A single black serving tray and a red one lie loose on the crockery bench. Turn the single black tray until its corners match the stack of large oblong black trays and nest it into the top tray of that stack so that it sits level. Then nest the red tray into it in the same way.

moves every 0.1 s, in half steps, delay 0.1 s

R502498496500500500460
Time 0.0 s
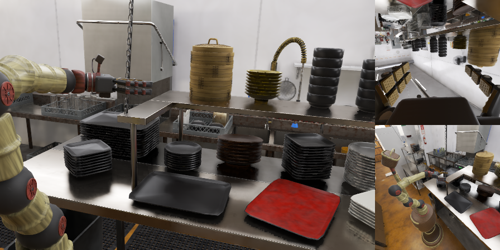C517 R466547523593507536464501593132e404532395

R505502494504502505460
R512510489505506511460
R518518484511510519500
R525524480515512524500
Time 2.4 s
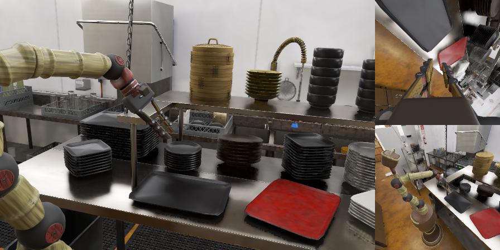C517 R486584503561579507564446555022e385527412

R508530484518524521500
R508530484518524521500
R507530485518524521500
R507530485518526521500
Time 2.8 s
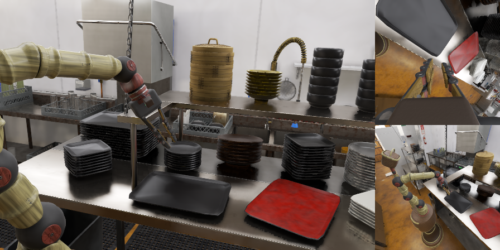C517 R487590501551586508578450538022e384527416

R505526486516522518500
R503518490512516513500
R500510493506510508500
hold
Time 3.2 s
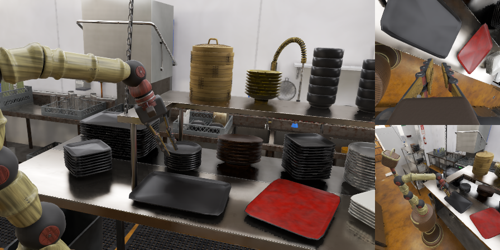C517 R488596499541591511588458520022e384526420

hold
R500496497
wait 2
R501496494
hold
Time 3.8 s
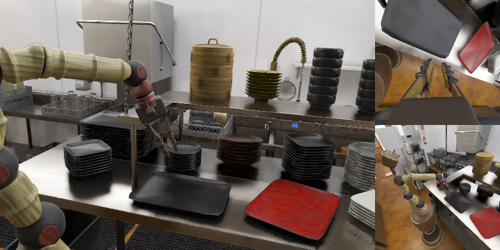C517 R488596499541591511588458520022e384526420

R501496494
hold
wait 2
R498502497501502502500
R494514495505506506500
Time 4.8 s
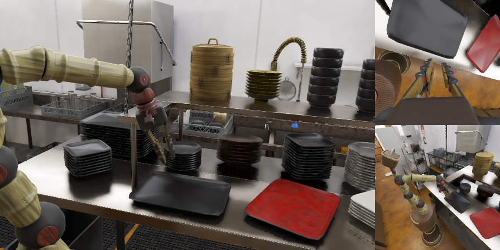C517 R485603497532594514594467507022e384526421

R472572493527544537500
R471572494531550542500
R472568496533558542500e509494526
R478562496536564543500
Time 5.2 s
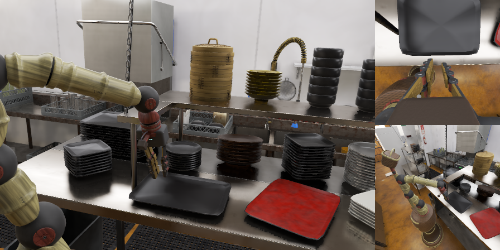C517 R479619497512596526595497470022e385526426

R486554498536568543500
R494548499536570543500
R503538498536572543500
R511532492534572540500
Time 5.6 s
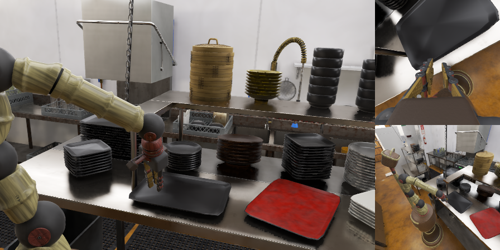C517 R477632497501586551558541430022e388525433

R521526487532570536500
R524520482531566532500
R525518480526560528500
R524514478522552524500
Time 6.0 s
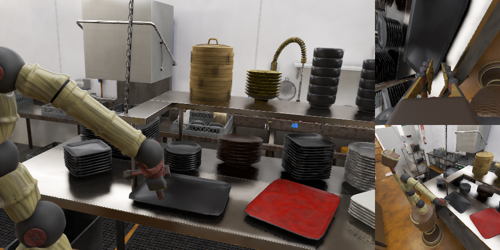C517 R482637494510574566508566425022e391526436

R522512479519542519500
R516508481512532513500
R512504486507520510500
R506500491502510503500
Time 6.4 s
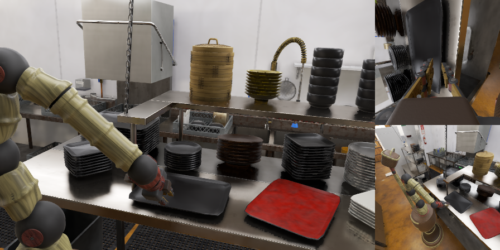C517 R486639491519569570482573434022e392527437

hold
hold
hold
hold
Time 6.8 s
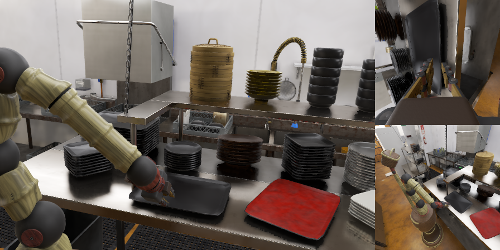C517 R486639491520569570481573434022e392527437

hold
R497498500
hold
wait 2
R500508503506500498500
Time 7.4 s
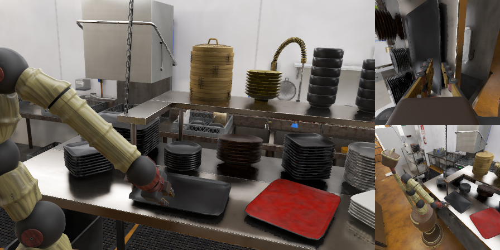C517 R486640491520569570481573434022e391527437

R500520510510500497500
R502532516515500497500
R504538519516500495500
R503542520518500494500
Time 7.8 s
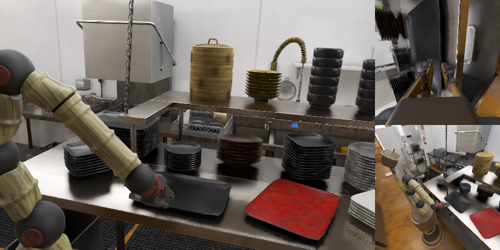C517 R486644493521564574483577439022e396528437

R502540523516500495500
R504534526510500497500
R507528530
R509516533502500499500
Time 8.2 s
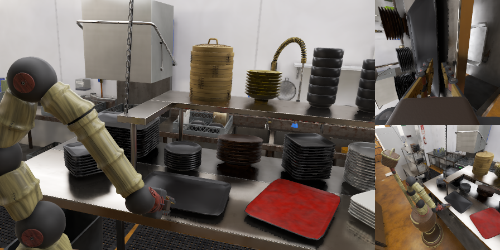C517 R487653500522554581485584448022e411533438

R508508534
R506502528
R504498519
R501498509
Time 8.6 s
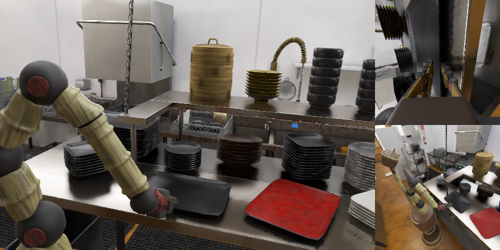C517 R489655506523554581485584448021e413534439

R500498503
hold
R498498501500500500478
hold
hold
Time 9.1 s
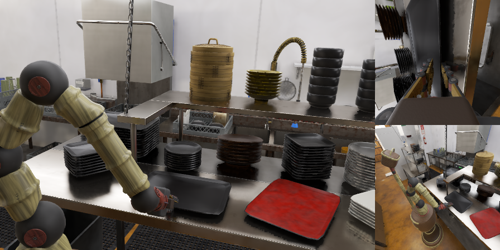C517 R489655507523554581485584448021e414534439

hold
hold
hold
R499496498
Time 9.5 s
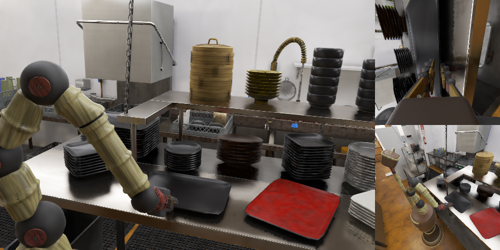C517 R489656508523554581485584448006e414534440

hold
hold
hold
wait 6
R499480496
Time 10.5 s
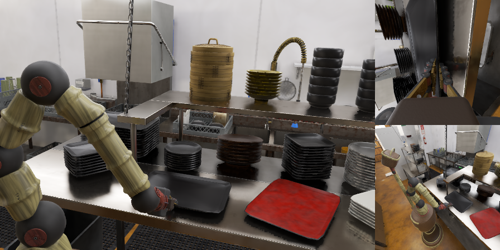C517 R490656508523554581485584448006e414534440

R501460494502500499500
R507436492504500499500
R512422493506500498500
R523418491509500496500
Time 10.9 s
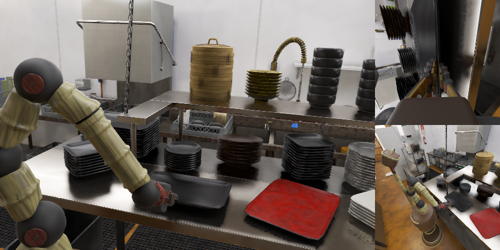C517 R490649507523554581485584448006e409532438

R526428491512500496500
R517454493
R505480496
hold
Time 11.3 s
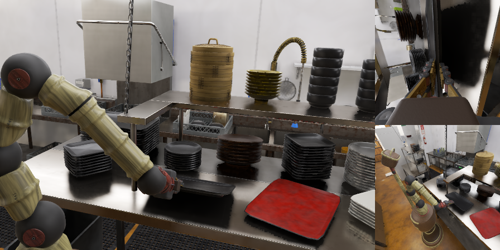C517 R495636505523550583486587452009e404529438

hold
R498494497506502498500
hold
R498490501502500499500
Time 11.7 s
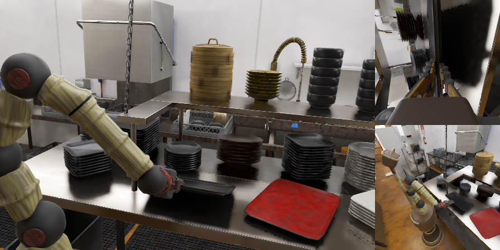C517 R495635506524549584486587453009e404529437

R500482507497500500500
R501470512491500501500
R503460510485500503500
R503454510482500506500
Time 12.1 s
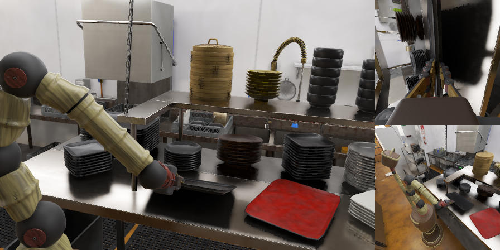C517 R495632508523554581485584448009e399527437

R504454509482500506500
R506456508484500505500
R506456505484498505500
R506454505484498505500
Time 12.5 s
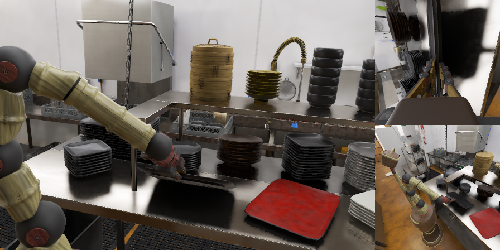C517 R496624510520566572481575437009e396525436

R505454504484500505500
R507452502482502503500
R507448502481500504500
R507440500479498505500
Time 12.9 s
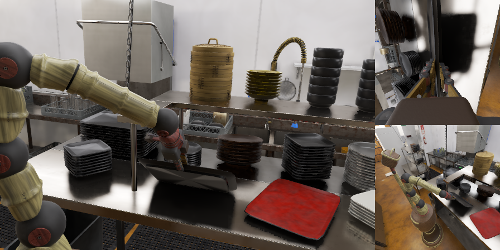C517 R498616511517577561479563426009e396523435

R510434497478500506500
R512436493478500506500
R510444493482500506500
R505462494490500503500
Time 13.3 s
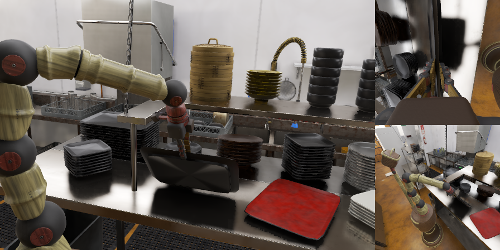C517 R501604511513588545476547415009e400522436

R500480497
hold
R495494496
R496494495502500499500
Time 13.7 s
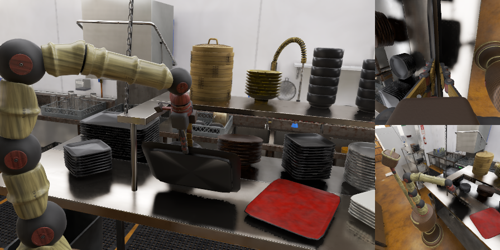C517 R502599510511591540475542412009e401521437

hold
hold
hold
R496494498
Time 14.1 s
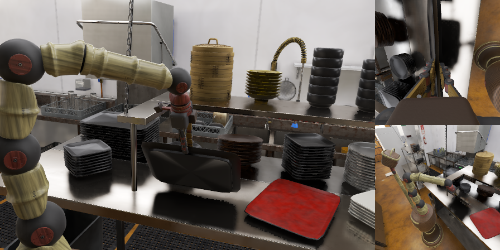C517 R502599510511591540475541412009e401521437

R494496499
hold
hold
hold
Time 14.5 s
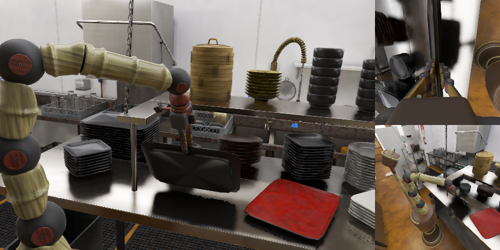C517 R502599510511591540475541412009e401521437

R490476483496500498500
R481454467489502495500
R467432452484502495500
R453422443480502493500
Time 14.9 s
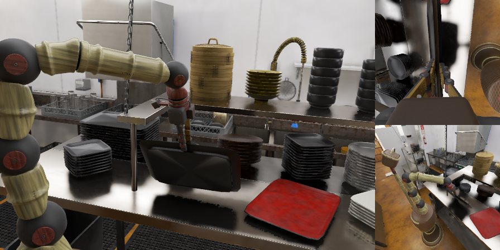C517 R500594506513593534475536410009e399521435

R438420449478502494500
R424426464480502497500
R412436485484502502500
R406446500489502505500
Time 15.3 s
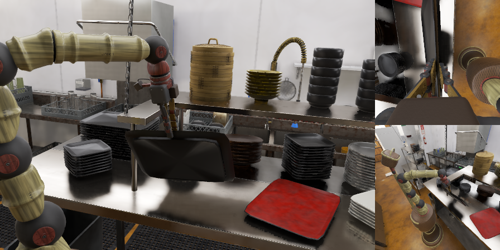C517 R486579497517597519475523406006e389522429

R399454511493502508500
R397460518498502507500
R394464525500500507500
R394466531503498510500
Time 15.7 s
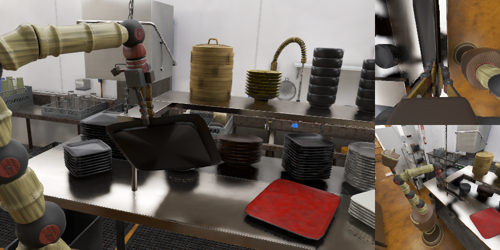C517 R466570500515598513471517406006e384523420

R395468532505498511500
R398468533507498512500
R399468531505500511500
R401470530506500508500
